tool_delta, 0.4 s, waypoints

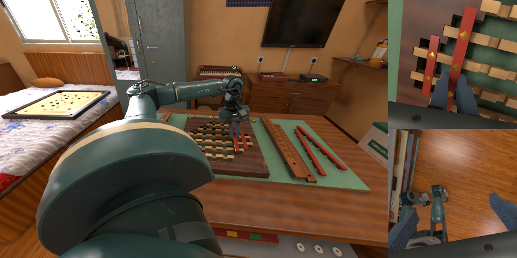R 427 89 -257, 0 100 0, 41 0 -91, 110. L 169 371 491, 17 98 -8, -98 17 10, 13. Base. Head 66 35. Camera 1230, 0 57 82, 100 0 0

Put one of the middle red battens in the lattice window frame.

R500500500 L500501509500500500494 B500500500
